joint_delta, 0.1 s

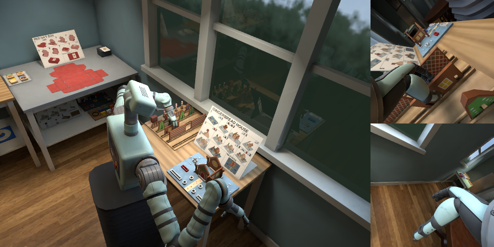R joints 0 61 45 130 155 163 152, 307 -516 278, 0 0 -100, 70 -71 0, 81, tips 13 -10 103, 18 89 104, 3 90 105. L joints 22 82 -34 97 136 -68 -53, 397 376 68, 0 0 -100, -27 96 0, 21, tips 12 -23 105, 18 -56 105, 3 -57 105. Torso joints 294. Base. Camera -182 -951 1297, 35 68 -64, 91 -42 5

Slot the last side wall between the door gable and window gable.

L500501500500500500500494t501494500i500504500m500504500 B500500500
